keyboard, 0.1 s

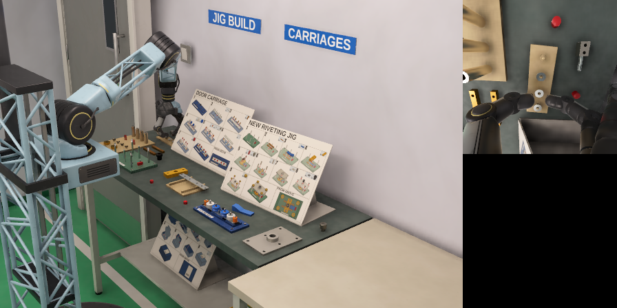R -292 977 2734, 0 100 0, 79 0 61, 18, tips 0 -22 158, 30 124 157, 0 20 160, -30 125 157. Base. Camera 1011, 0 36 93, 100 0 0

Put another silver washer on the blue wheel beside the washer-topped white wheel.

> f2
